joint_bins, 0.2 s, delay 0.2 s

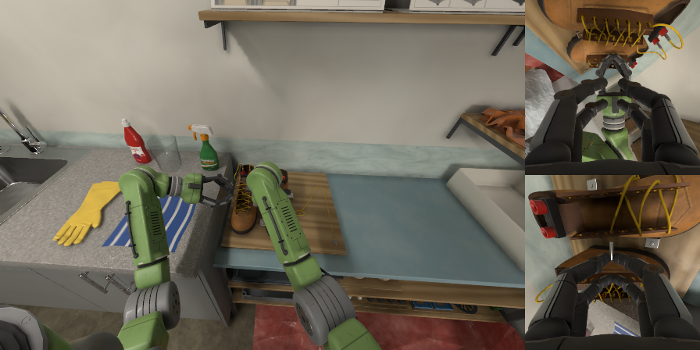R joints -28 6 58 56 25 -109 -120, 624 47 158, 52 7 -85, -85 1 -52, 1, tips 18 -9 146, 18 8 147, -18 6 146, -18 -6 146. L joints 22 6 39 83 117 -134 -135, 563 155 241, 34 -83 -45, 83 4 56, 14, tips 18 15 147, 18 -15 147, -18 -15 147, -18 15 147. Torso joints 673. Base. Camera 116 15 728, 74 4 -67, 6 -100 1

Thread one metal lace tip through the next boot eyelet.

142 124 139 125 165 121 133 0 128 128 128 128 128 128 128 128 128 128 128 128 128 128 128 128 128 128 128 29 128 128 128 128 128 128 128 128 128 128 128 128 128 128 128 128
